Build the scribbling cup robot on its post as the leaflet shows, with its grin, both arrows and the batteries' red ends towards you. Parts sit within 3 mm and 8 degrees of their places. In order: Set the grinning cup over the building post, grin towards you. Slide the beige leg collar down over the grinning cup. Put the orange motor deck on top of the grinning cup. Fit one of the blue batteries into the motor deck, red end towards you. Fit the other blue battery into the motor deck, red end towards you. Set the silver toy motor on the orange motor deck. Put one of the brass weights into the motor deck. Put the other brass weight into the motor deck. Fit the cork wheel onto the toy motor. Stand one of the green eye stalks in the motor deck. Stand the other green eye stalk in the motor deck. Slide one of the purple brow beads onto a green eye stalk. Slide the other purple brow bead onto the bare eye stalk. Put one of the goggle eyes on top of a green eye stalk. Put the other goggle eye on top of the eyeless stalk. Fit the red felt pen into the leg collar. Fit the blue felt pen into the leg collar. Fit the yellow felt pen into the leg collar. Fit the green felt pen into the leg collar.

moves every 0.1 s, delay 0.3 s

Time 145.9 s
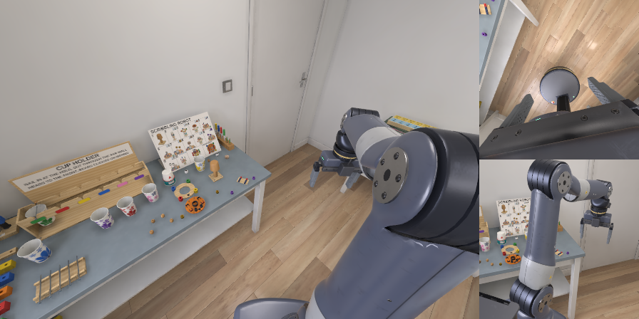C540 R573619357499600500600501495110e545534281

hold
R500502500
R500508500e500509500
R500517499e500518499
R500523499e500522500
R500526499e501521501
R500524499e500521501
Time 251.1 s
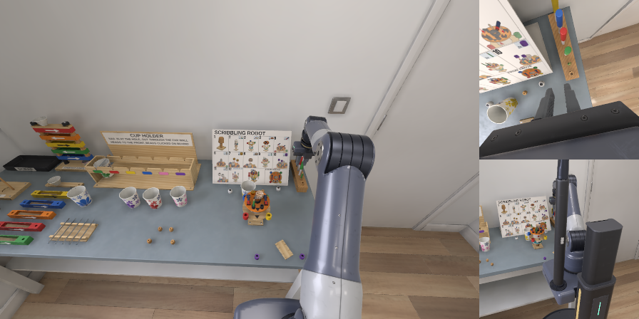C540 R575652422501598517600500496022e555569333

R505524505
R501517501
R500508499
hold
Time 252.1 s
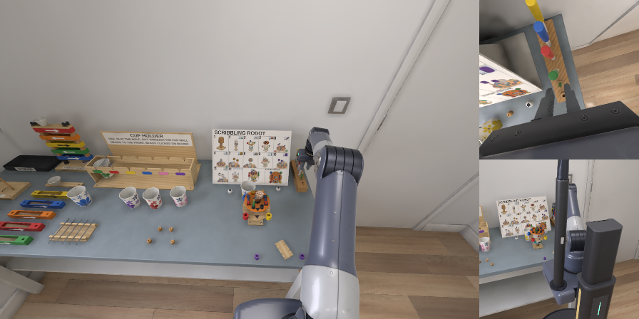C540 R582666428501598520600500496022e559580339

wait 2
R500508499
R499517499
R499523499
R500524499
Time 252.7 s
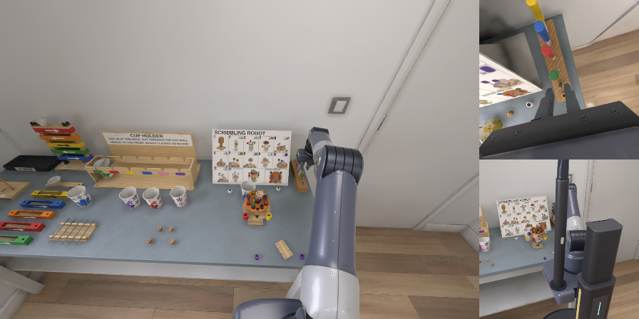C540 R582667428501598520600500496022e559581339

R500518499
R500508499
R500502499
hold
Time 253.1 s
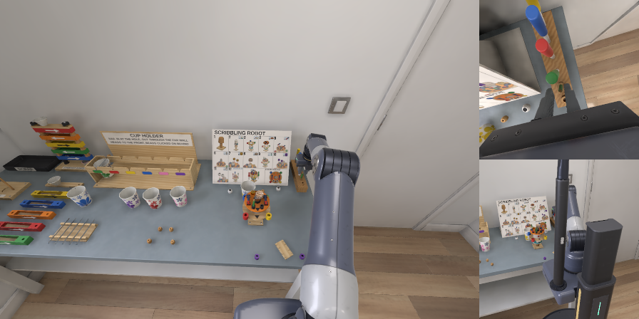C540 R581677428501598520600500496022e560585341

R500499499500500500478
R500499499
hold
hold
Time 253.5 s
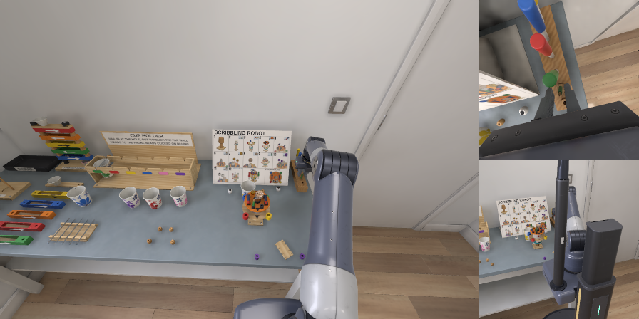C540 R581678428501598520600500496019e560585341

hold
hold
hold
hold
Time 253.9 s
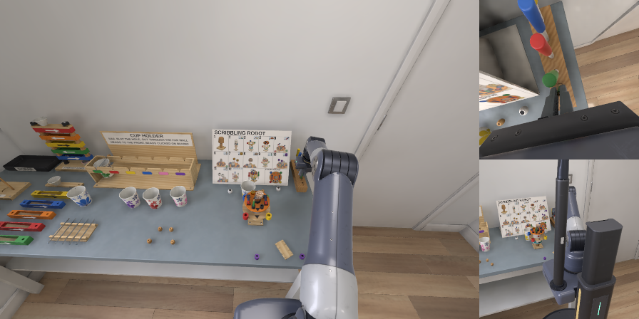C540 R581678428501598520600500496006e560585341

R500487499
R499475498
R496466495
R492465490
R483465482
R475470473
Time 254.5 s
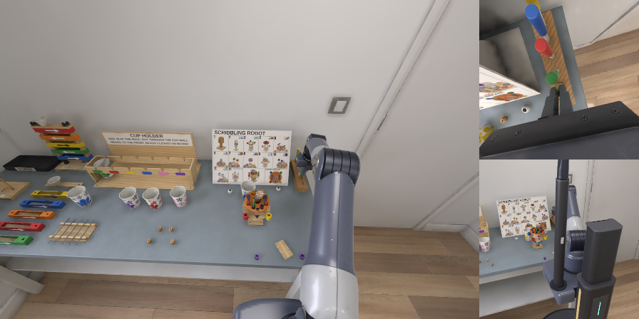C540 R581669427501598520600500496006e559580339

R469477467
R467482465
R466484464
R465484463
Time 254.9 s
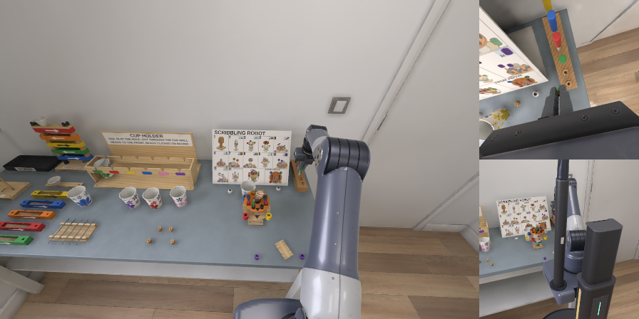C540 R573657419501598520600500496006e553564329

R465485462
R465486463
R465485463
R466485463
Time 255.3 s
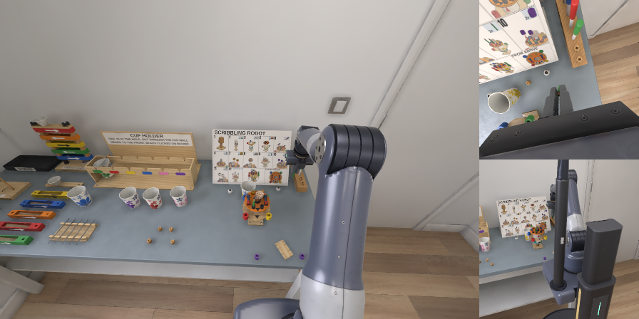C540 R558651403501598520600499496006e545550316

R466485463
R466485463
R465485463
R466488464
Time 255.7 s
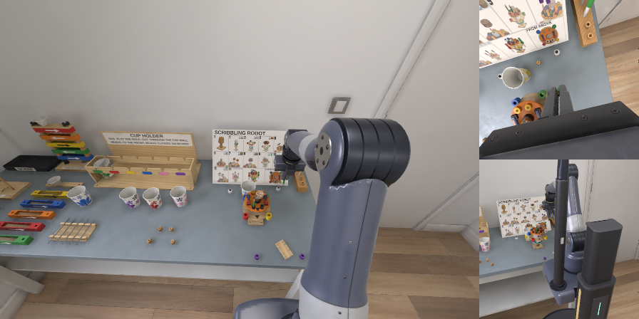C540 R541644386501598520600499496006e538541302

R469495466
R473504471
R481515481
R490522489
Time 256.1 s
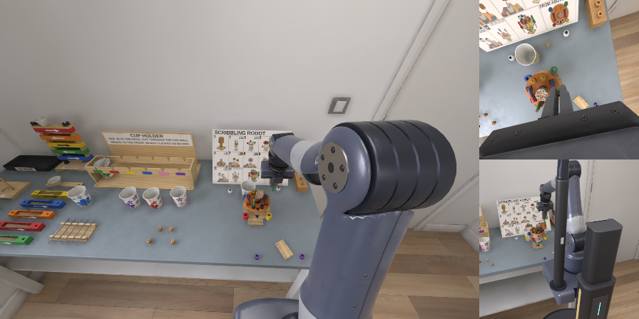C540 R528639372502598520600499496006e534536288

R496519495
R499510499
R501503500
R501501500
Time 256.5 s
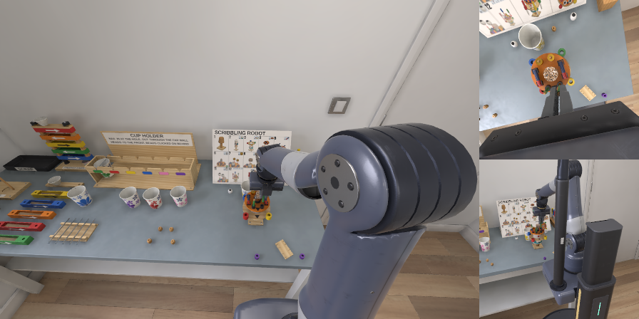C540 R520646364501598519600499496006e532536288

hold
hold
hold
hold
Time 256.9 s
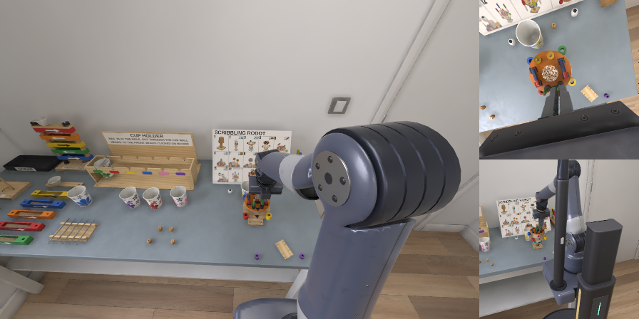C540 R520648365501598519600500496006e532536289

hold
R501500500
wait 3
R501500499
R501501499
R501502500501500500500
R501503500
R501503500500500501500
R501503500
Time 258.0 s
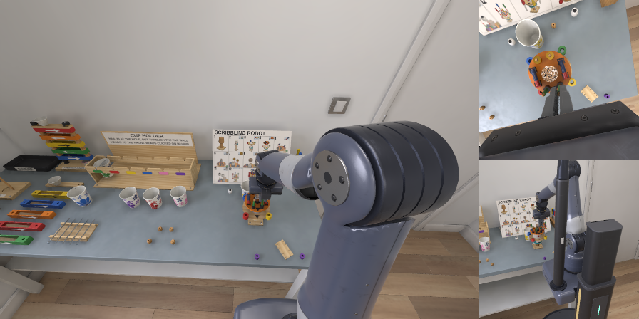C540 R520648365501598520600499496006e532536289

R501502500
R500502499
R500503499
R501504499
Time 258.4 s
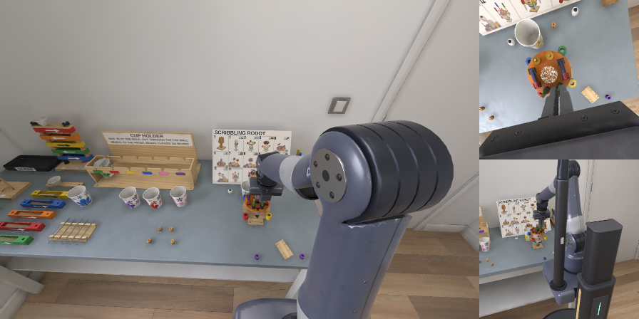C540 R521650365501598520600500496006e532537290

R501505500
R501505500
R500503499
R500502499
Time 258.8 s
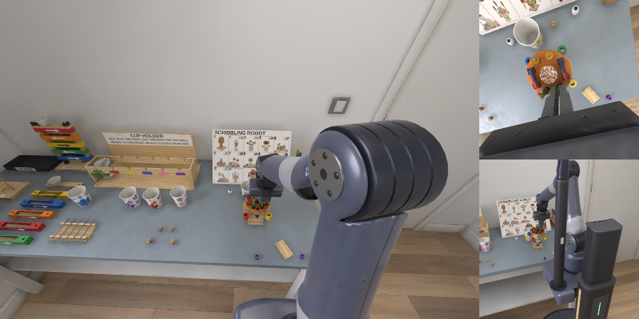C540 R521652365501598520600500496006e532537291

R501502499500500500510
R501501500500500500509
hold
hold
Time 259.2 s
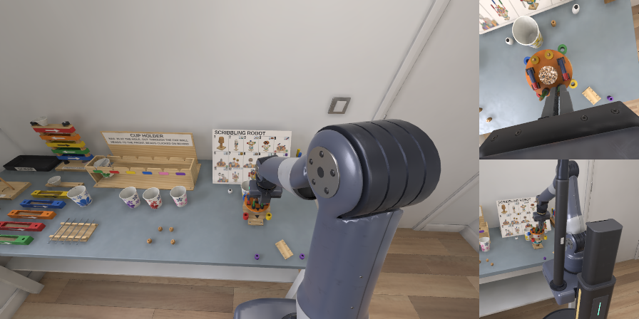C540 R521653365501598520600500496012e532537292

hold
hold
hold
hold
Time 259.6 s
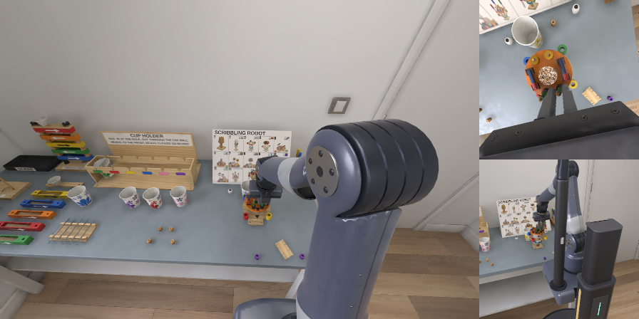C540 R521653365501598520600500496015e532537292

R501499499
R501494499
R500488499
R500482499
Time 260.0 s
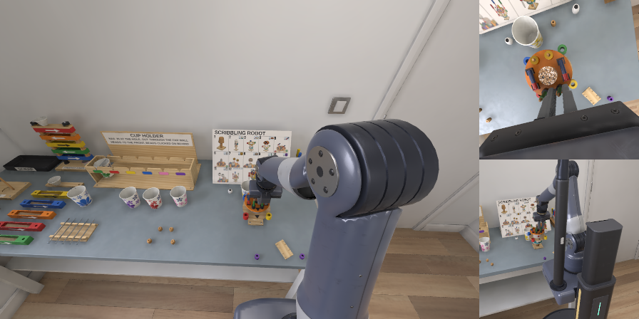C540 R521653365501598520600500496015e532537292

R501478499
R504474498
R507474495498499500517
R513486488496498500500
